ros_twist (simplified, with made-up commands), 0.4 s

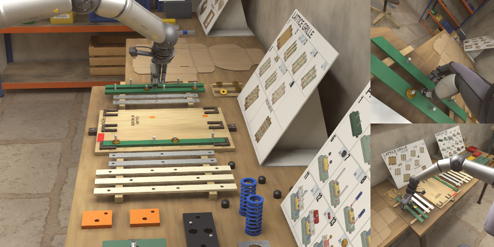R 583 44 25, -10 3 -99, 28 96 0, 27, tips 13 20 104, 18 59 105, 3 59 105, -11 61 103. Base. Camera 113 -1562 628, 30 86 -40, 94 -33 1

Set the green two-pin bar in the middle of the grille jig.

twist: {linear: {x: 0.000, y: 0.000, z: 0.000}, angular: {x: 0.00, y: 0.00, z: 0.00}}
gripper: {position: 0.016}
thumb: {thumb_x: -0.001, thumb_y: 0.018, thumb_z: -0.001}
index: {index_x: 0.000, index_y: -0.016, index_z: -0.001}
middle: {middle_x: 0.001, middle_y: -0.009, middle_z: 0.000}
ring: {ring_x: 0.001, ring_y: -0.011, ring_z: -0.001}
cmd_vel: {linear: {x: 0.000, y: 0.000}, angular: {z: 0.000}}
